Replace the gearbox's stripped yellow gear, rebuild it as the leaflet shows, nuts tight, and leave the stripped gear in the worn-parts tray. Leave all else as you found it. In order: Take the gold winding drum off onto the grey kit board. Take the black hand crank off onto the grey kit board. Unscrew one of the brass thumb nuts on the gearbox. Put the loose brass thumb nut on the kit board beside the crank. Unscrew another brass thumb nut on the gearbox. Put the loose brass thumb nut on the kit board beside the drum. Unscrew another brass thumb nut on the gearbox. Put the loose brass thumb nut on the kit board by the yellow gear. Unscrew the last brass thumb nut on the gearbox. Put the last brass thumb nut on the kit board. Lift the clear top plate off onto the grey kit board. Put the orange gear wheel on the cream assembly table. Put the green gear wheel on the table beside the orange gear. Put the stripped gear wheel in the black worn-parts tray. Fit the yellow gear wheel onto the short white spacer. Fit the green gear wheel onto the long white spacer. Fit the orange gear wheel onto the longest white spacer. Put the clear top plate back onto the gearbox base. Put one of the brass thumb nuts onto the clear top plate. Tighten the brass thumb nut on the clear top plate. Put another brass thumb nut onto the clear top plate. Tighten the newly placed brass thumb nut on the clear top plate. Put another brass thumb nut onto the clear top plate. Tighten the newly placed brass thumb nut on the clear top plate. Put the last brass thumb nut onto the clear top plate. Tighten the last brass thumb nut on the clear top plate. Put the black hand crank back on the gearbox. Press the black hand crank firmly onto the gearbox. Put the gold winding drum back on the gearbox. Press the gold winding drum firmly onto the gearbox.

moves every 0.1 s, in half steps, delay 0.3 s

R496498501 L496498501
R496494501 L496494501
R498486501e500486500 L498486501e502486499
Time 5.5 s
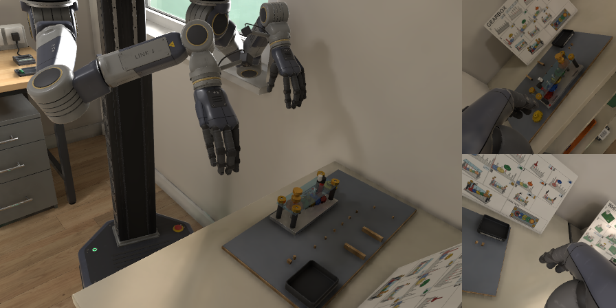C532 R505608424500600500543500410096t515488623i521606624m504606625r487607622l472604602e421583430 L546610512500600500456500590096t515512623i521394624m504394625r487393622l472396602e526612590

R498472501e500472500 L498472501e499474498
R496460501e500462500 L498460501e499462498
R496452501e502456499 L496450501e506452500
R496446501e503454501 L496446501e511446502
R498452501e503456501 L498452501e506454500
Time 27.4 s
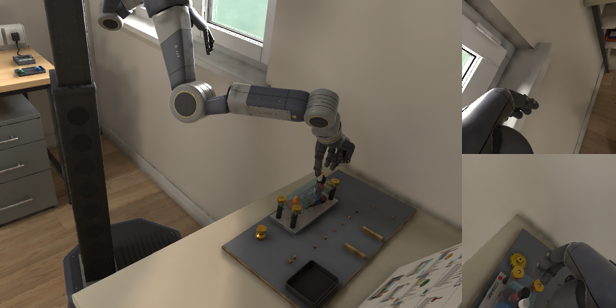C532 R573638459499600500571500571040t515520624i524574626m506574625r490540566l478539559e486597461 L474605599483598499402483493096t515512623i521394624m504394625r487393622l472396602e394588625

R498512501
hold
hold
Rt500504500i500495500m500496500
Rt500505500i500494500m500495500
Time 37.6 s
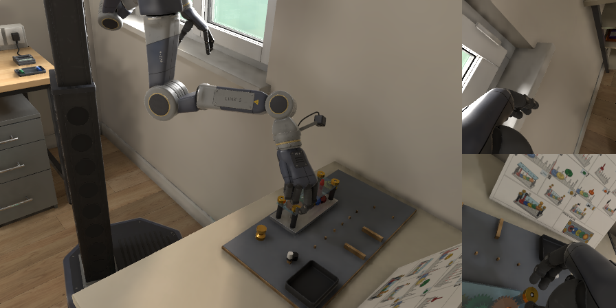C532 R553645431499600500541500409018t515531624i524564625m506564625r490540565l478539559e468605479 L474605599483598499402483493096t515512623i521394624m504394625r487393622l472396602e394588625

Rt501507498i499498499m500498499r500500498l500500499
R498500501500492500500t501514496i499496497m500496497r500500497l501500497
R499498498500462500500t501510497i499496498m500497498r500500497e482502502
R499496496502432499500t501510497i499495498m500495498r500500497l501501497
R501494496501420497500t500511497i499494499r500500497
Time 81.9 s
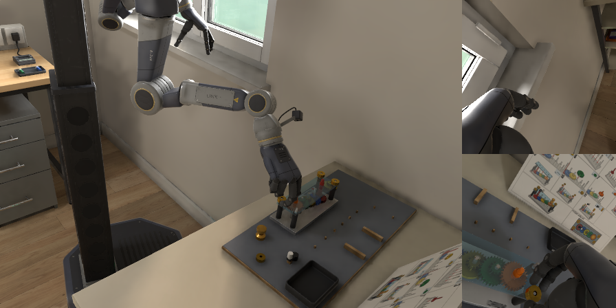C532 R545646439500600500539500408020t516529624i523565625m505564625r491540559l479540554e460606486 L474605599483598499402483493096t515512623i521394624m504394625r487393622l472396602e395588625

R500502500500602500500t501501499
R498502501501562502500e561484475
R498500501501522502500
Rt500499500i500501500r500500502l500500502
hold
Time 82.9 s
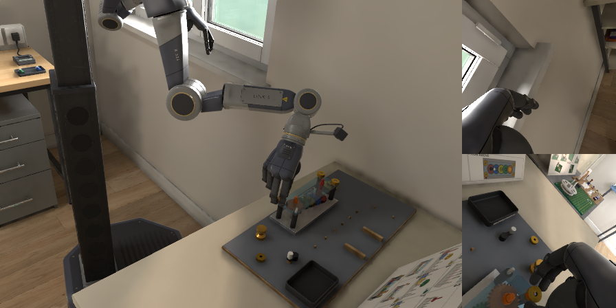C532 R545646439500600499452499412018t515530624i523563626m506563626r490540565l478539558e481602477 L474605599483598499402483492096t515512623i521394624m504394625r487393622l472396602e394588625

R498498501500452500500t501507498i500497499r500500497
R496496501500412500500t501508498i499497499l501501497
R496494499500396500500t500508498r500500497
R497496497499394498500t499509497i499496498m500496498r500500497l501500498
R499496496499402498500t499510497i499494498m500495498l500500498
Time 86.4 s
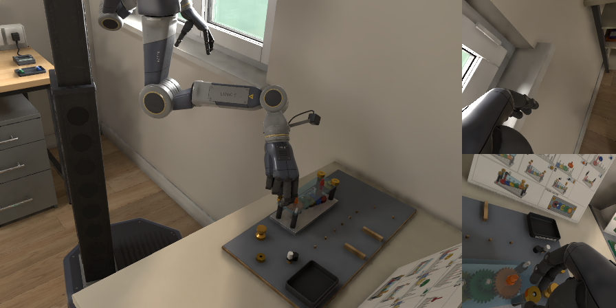C532 R545646439501600500500500400021t516529624i524565625m506565624r491540561l479539555e468605481 L474605599483598498402483493096t515512623i521394624m504394625r487393622l472396602e394588625

hold
R496498501501504502500i500501500r500500502l501500502
Rt500499500l500500502
Rl500500502
Rt499503500i500496500m500496500r499501502
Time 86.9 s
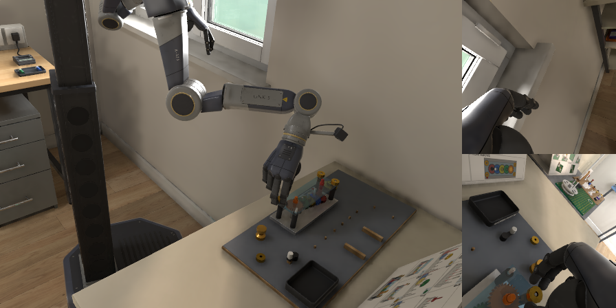C532 R545646439500600500452500412022t516528624i524565625m506566625r491540563l479539557e481602476 L474605599483598499402483493096t515512623i521394624m504394625r487393622l472396602e394588625

Rt500503500i500498500m500498500
R497502499500498500500t500508498i499496499m500496498r500501499l501500499
Rt500501500i500499500m500499500r500500501l501500500
R498498501500490500500t500505499i500497499m500497499r500500499
R498498501502454499500t501510498i499495499m500495499r500500497l500500498
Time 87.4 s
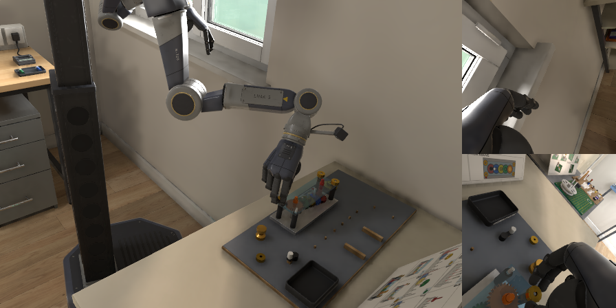C532 R545646439500600500453499412018t515530624i524563625m506563625r490540566l479539559e481602476 L474605599483598499402483493096t515512623i521394624m504394625r487393622l472396602e394588625

R497498499502414499500t501513496i499493498m500494497r500500497
R497496499499396498500r500500497
R497496497499394498500t500513496m500494498r500500497l501501498
R499496496499402498500i499494498l501501498
R499496496499412498500r500500497l501501498
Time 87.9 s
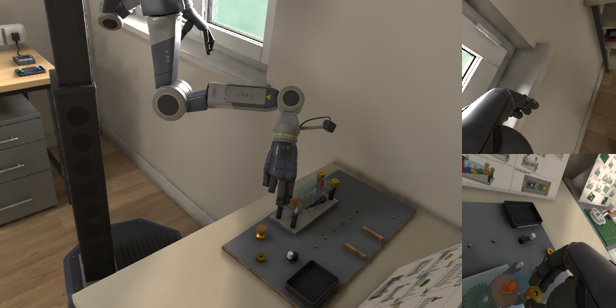C532 R545646439500600501507501400014t516532624i524561625m506561624r490540563l479539557e466605482 L474605599483598499402483493096t515512623i521394624m504394625r487393622l472396602e394588625

R499498496499432498500t500507498i499496499m500497499r500500499
R499500498499468498500t500501500i500499500m500500499r500500501l500499501
R500500500499510498500t500499500i500502500m500502500
R500500500500550500500t500498500i500503500m500503500
R499498498500578500500
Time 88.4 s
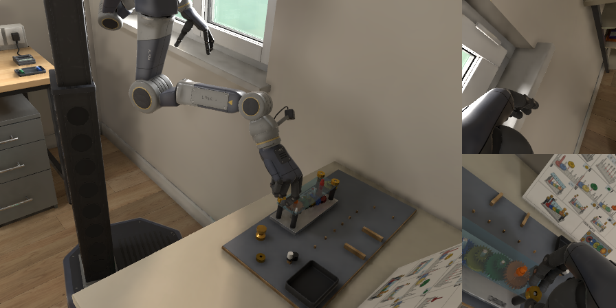C532 R545646439500600500568500427015t517531624i524562625m506561625r490540560l479540554e456605489 L474605599483598499402483493096t515512623i521394624m504394625r487393622l472396602e394588625

R499496498500596500500
R499498498500606500500
R500500500500608500500i500501500m500501500r500500501l500500501e593488451
R498500501500604500500t499500500i500498500m500498500r500500505l500500504
R496500499501568502500t499503500i500499500m500499500
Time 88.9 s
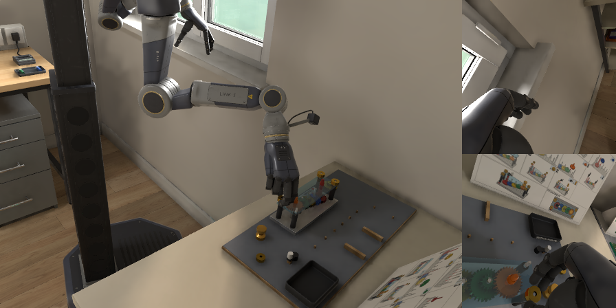C532 R545646439500600500502500400020t516529624i524564625m506564625r490540561l479540556e467605481 L474605599483598498402483493096t515512623i521394624m504394625r487393622l472396602e394588625

R498500501501524502500t499508498i500497499m500497499r500500501l500500501
Rt500513496i499495498m500495498r500500497l500500497
R497498499500494500500t501511497i499496499l501500497
R497498499500458500500r500500497l501501497
R497496499502416499500t501510497i499496499r500500497l501501498
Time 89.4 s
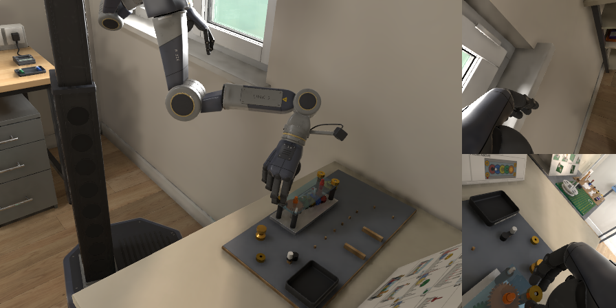C532 R545646439500600499453500412016t515532624i524562624m506563625r490540564l478539558e480602476 L474605599483598499402483492096t515512623i521394624m504394625r487393622l472396602e394588625

R497496499502396499500t500511497m499495498l500500498
R497494497500394500500r500500497l500500498
R499496496497402499500t499512497i500495499l500500498
R499498496499410498500r500501497l500501498
R499498496499428498500t499508498i500497499m500498499r500500499l500500499
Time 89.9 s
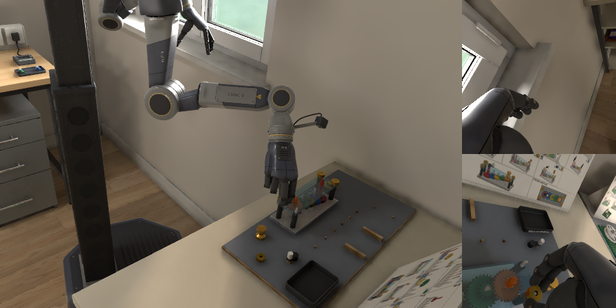C532 R545646439499600501525501403014t517532624i523562625m506562624r491540560l479540554e462606484 L474605599483598499402483492096t515512623i521394624m504394625r487393622l472396602e394588625

R499500498499464498500t500501500i499500500m500499500r500500501l500500501
R500500500499506498500t500499500i499502500m500502500
R499500498502548499500t500498500i500503500m500502500
R501498496502576499500i500502500m500502500
R499496498500594500500
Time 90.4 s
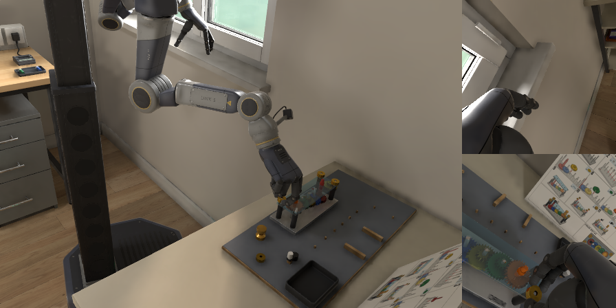C532 R545646439500600500566500424017t517531624i523563625m506562624r491540559l478540553e456605489 L474605599483598499402483493096t515512623i521394624m504394625r487393622l472396602e395588625

R499496503498604501500t500501499i500499500
R500500500498608501500e592486449
R500504500500606500500
R497502499501574502500r500500501l500499501
R498500501501530502500
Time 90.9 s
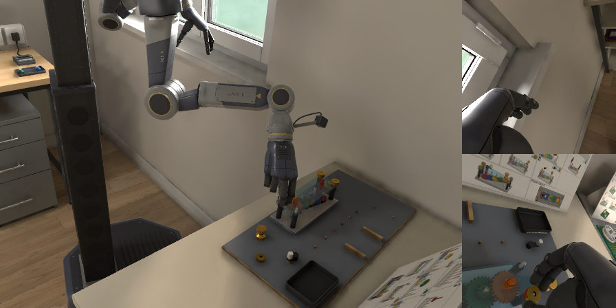C532 R545646439501600500484500401019t517530624i523564625m506564624r491540559l478540554e472604479 L474605599483598498402483493096t515512623i521394624m504394625r487393622l472396602e394588625

hold
R496498501t501500500
hold
hold
Rt498500501m501501501r499500506l501500505
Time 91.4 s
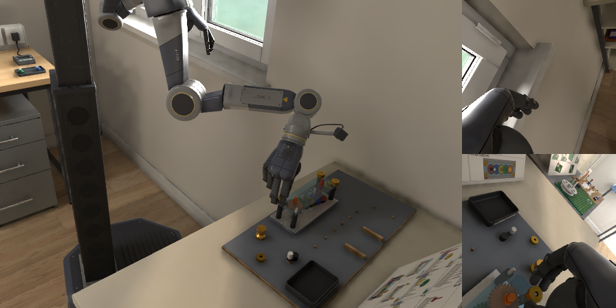C532 R545646439500600499452499412019t517529624i523564625m506564624r491540560l478539555e481602476 L474605599483598499402483493096t515512623i521394624m504394625r487393622l472396602e394588625

Rt498504500i500499500m501499500r499500505
R497498499500498500500t499509498i500496499m500496499r500501501l500500501
R497498499500490500500t499501500i500501500m500499500r500500502l500500501
R497498499502452499500t500505499i500499500m500498500r500500501
R497496499502412499500t500510497i500497499m500497499r500500498l500500498
R496496499500396500500t501513496i500495499m500495498r500500497l501500497
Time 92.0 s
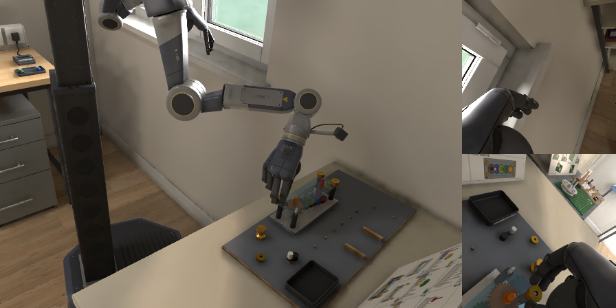C532 R545646439500600499454499411016t516531624i523563625m506563625r490540564l479539558e480602476 L474605599483598499402483493096t515512623i521394624m504394625r487393622l472396602e394588625

R497496497499394498500r500500497
R499496496499402498500t499512497i499495499m500494498r500500497l501501498
R499496496499412498500l500501498
R501498496499432498500t499507498i499497499m500497499r500500499l500500499
R499500498497468497500t500501500i501500500m500500499r500500502l500499501
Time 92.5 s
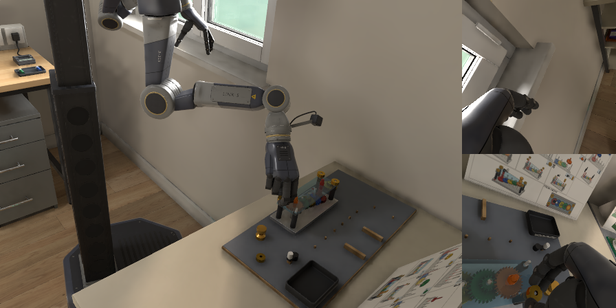C532 R545646439499600501536501407015t517533624i524562625m506562625r490540562l479539556e459605486 L474605599483598499402483492096t515512623i521394624m504394625r487393622l472396602e394588625

R499500498499508498500t500499500i500502500m500502500r500500502
R499498498502550499500t500499499i500503500m500503500
R501498496500580500500t500499499i500502500
R501498497500596500500i500501500
R500496500500604500500
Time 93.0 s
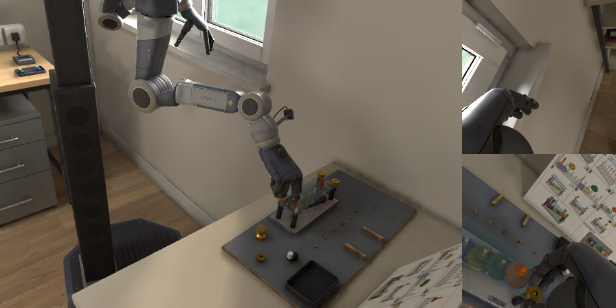C532 R545646439500600500561501421018t517530625i524563625m506563625r490540562l479539556e457605488 L474605599483598498402483493096t515512623i521394624m504394625r487393622l472396602e394588625

R498498501498608501500e592486449
R498500501498604501500t498498501i500499501m500498501r500500504l500500504
R498500501500568500500t498501500i500501500m500500501
R498500501t499506499i500498499m500498499r500500501l500500501
Rt501513497i499494499m500495498r500500497l501500497
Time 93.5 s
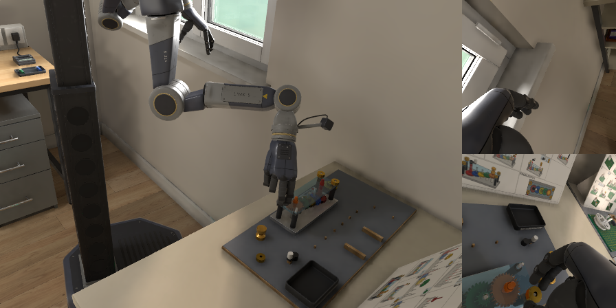C532 R545646439500600499472500404020t517529624i524564625m506565625r490540562l479539556e477603476 L474605599483598498402483493096t515512623i521394624m504394625r487393622l472396602e394588625

R498498501501494502500t501514497i499493499m500494498l501500497
R498498501501458502500i499495499r500500497l501501497
R497498499502416499500i499494498m500494498r500500497l501501498
R497496499502396499500t500512496m500493498l500500498
R497496497499394498500r500500497l500500498
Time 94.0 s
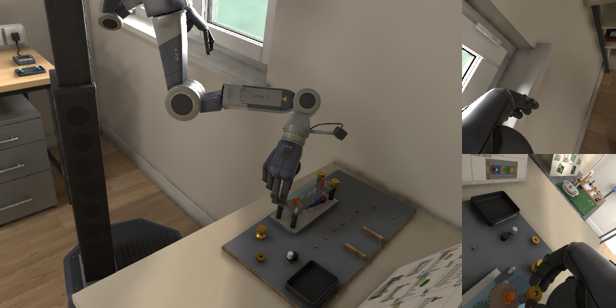C532 R545646439500600500459500409015t516533624i523562625m506563625r490540562l479539556e477603476 L474605599483598499402483492096t515512623i521394624m504394625r487393622l472396602e394588625

R499496496499402498500t500513496l500500498
R499498496499412498500
R499498496497430499500t500508498i500497499m500497499
R499500498497464499500t500501500i500499500m500499500r500500501l500500501
R500502500499504498500t500499500i500501500m500502500
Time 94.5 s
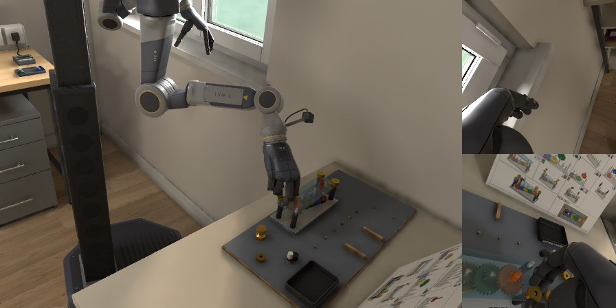C532 R545646439499600501549501413014t516532624i523561625m507561625r491540559l479540553e457605488 L474605599483598499402483492096t515512623i521394624m504394625r487393622l472396602e394588625

R499500498502546499500t499498500i500503500m500503500
R499498498502576499500i500503500m500503500
R499498498500594500500t500499500m500502500
R500498500500604500500
R500498500500608500500e591488445
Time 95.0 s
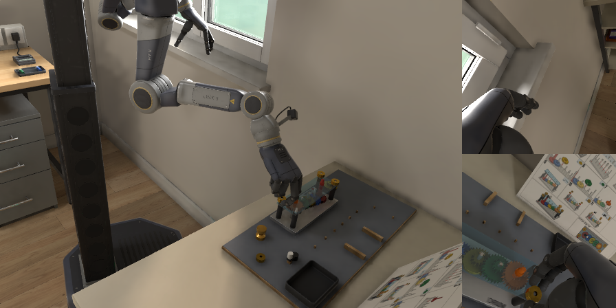C532 R545646439500600500549500413019t516529625i524563625m507563625r491540559l479540554e459605486 L474605599483598499402483493096t515512623i521394624m504394625r487393622l472396602e394588625

R498502501500606500500
R497502499501574502500t500499500m500501500r500500502l500500502
R499500503i500501500l500499503
R496498501501506502500t499499500l500499504
Rr500500502l500500503
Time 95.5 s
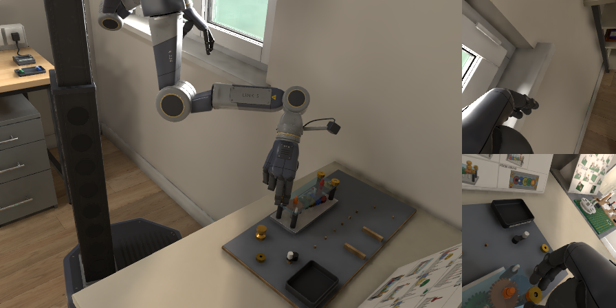C532 R545646439501600499458500409021t516529625i524565625m507565625r491540560l479540554e480602475 L474605599483598499402483493096t515512623i521394624m504394625r487393622l472396602e394588625

hold
Rt500503500i500499500m500498500r499500504l500500502
Rt500504500i500496500m500496500
R498502501500498500500
Rt500504499i500499500m500499499l501500500
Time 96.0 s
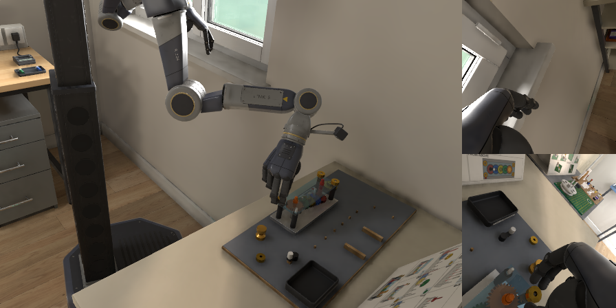C532 R545646439500600499452499412023t515528625i524566625m507566625r491540563l478539558e481602475 L474605599483598499402483492096t515512623i521394624m504394625r487393622l472396602e394588625

R497500499502496499500t500508497i500499499m499497498r500501498l501501498
R497498499502462499500t500510497i499498499m499496498r500500497
R498496501500418500500l501500497
R496494499500398500500t500510498i499497500m500496499r500500497l501500497
R497494497499394498500t500510497i500495499m500495499r500500497
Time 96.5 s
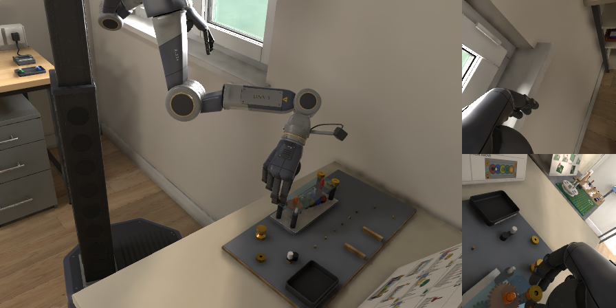C532 R545646439500600500458500409016t515532624i524563625m506563624r490540565l479539558e477603476 L474605599483598499402483492096t515512623i521394624m504394625r487393622l472396602e394588625

R498494494499400498500t500511496m500494498l500500498
R498496494499410498500t499512496r500501497l500500498
R501498496499426496500t499508498i499497499m500497499r500500499
R501498497499460496500t500502500i499500500m500499500r500500501l500500501
R500500500499500498500t500499500i500502500m500502500
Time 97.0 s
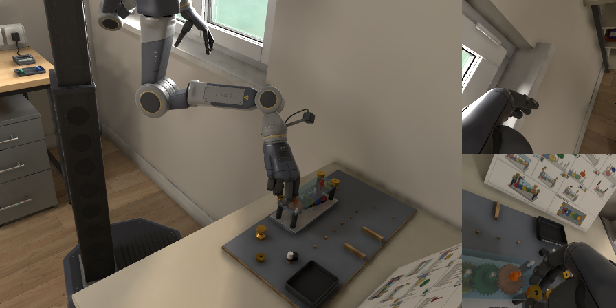C532 R545646439499600501548501412014t517533624i524562625m506562625r490540560l479540555e457606488 L474605599483598499402483492096t515512623i521394624m504394625r487393622l472396602e394588625

R499500498500544500500t500498500i500503500m500503500
R501496496500574500500i500503500m500503500
R501496497500592500500
R499498498500604500500i500501500
R498498501500610500500i500499500e590486444
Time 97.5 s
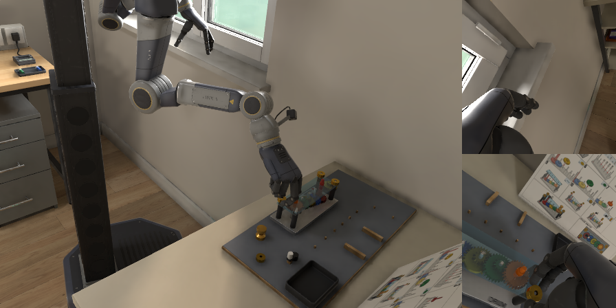C532 R545646439500600500551500414019t516530624i523564625m506564625r490540561l478540555e459606486 L474605599483598499402483493096t515512623i521394624m504394625r487393622l472396602e395588625

R499500503500610500500t499500500i501500500m501499500r500500504l501499504
R497500499499576503500i500497500m501497500r500500505
R498502501501530502500t499501500i500501500m501500500
Rt500506498i500498499m500498499r500501501l500501500
Rt501512497i499497499m499496498r500500497l500501498
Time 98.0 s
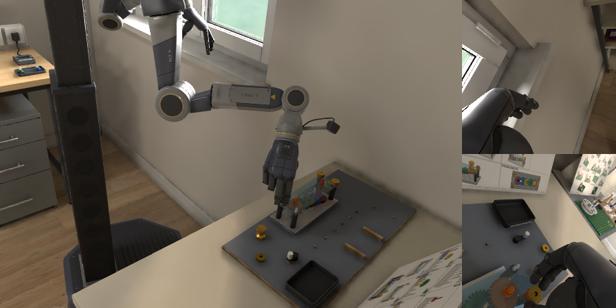C532 R545646439501600499459500409021t516529624i524565625m506565625r490540563l479539557e479602475 L474605599483598499402483493096t515512623i521394624m504394625r487393622l472396602e394588625

R497496499500466500500t501513496i499495499m499494498l501500497
R497496499500422500500t500511497m500496498r500500497l501500497
R497496499500398500500t500511497m500496499r500500497
R497494497500392500500t500512497i500496499r500500497l500500498
R498494494499400498500r500500497l500500498
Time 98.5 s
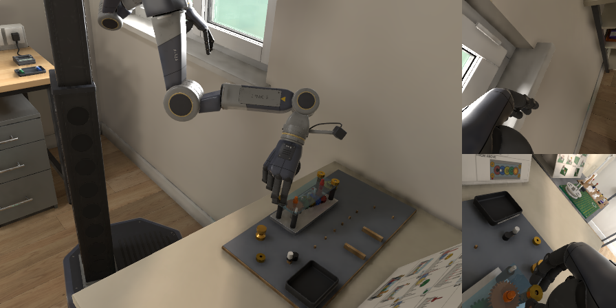C532 R545646439500600500471500404015t516533624i523563624m506562624r490540563l479539557e472604477 L474605599483598499402483492096t515512623i521394624m504394625r487393622l472396602e394588625

R501496496499410498500i500495499m500495498r500500497l500501498
R501498496499424498500t499509497i499496499m500496498r500500498l500500499
R501500497499456496500t500503499i500499500m500499500r500500501l500500501
R500500500499496498500t500499500i500502500m500501500
R499500498500540500500t500499500i500503500m500503500
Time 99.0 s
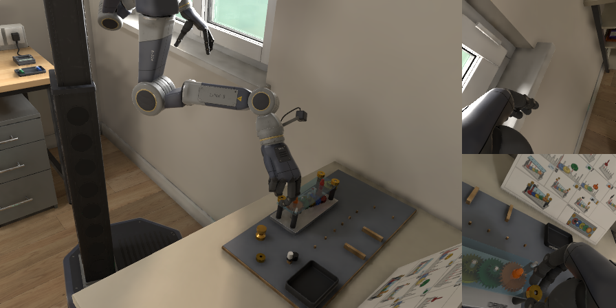C532 R545646439499600501560501420014t516533624i524562625m506562625r490540559l479540554e456605489 L474605599483598498402483493096t515512623i521394624m504394625r487393622l472396602e394588625

R501498496500572500500t500499500i500503500m500503500
R499496498500592500500i500501500
R500496500500604500500i500499500
R500500500500608500500e588488442
R498504501500610500500
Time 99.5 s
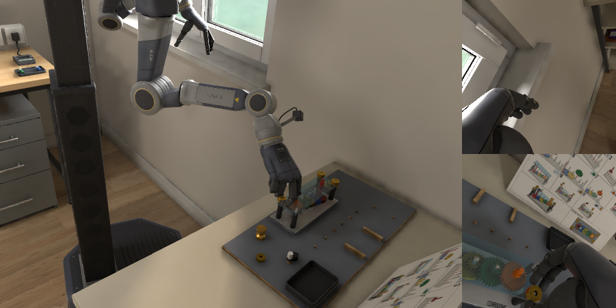C532 R545646439500600500537500407021t516529625i523565625m506565625r490540560l478540555e461605484 L474605599483598498402483493096t515512623i521394624m504394625r487393622l472396602e394588625

R497502499500582500500
R498498501501536502500
hold
hold
Rt499500500i500502501r500500502l500500502
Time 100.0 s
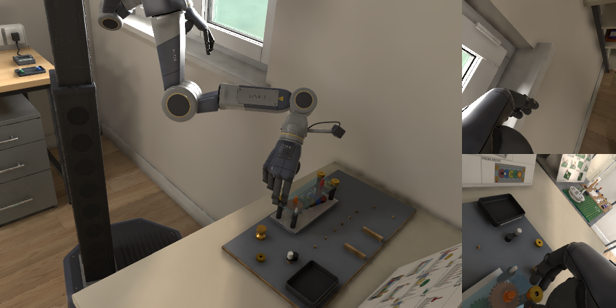C532 R545646439501600499454500411020t516530624i523564625m506565625r490540560l478540555e480602474 L475605599483598499402483493096t515512623i521394624m504394625r487393622l472396602e394588625

Rt499501499r500500506l500499505
R497500499t499506499i500499500m500498500r500501504l501500504
Rt500511497i500495499m500496499r499501500l501501500
R497498499500492500500t501514496i499493498m500494498r500500497l501501497
R496498499500452500500t501513496r500500497
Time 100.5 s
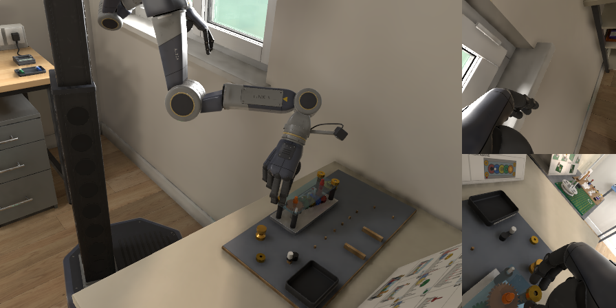C532 R545646439500600500453500412020t516530624i523566626m506565625r491540564l478539558e480602474 L474605599483598499402483492096t515512623i521394624m504394625r487393622l472396602e394588625

R496496499500412500500t501513496m500495498r500500497l500500498
R497494497499396498500r500500497l500500498
R497494497499394498500t499512497l500500498
R499496496499402498500i500495499r500501497l500501498
R500498494499410498500l500501498
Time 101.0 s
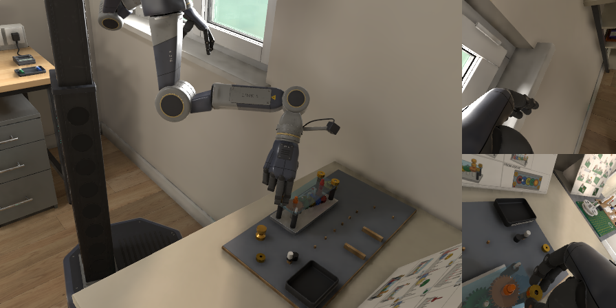C532 R545646439499600501496501400014t517533624i523563625m506562624r490540561l479540555e466605480 L474605599483598499402483493096t515512623i521394624m504394625r487393622l472396602e394588625

R501498496499432498500t499507498i500497499m500498499r500500499l500500499
R499498498497468497500t500501500i499500500m500499500r500499501l500499501
R500500500499508498500t500499500i499502500m500502500
R501500497502548499500t500498499i500503500m500503500
R501498496500574500500t500499499m500502500r500500501
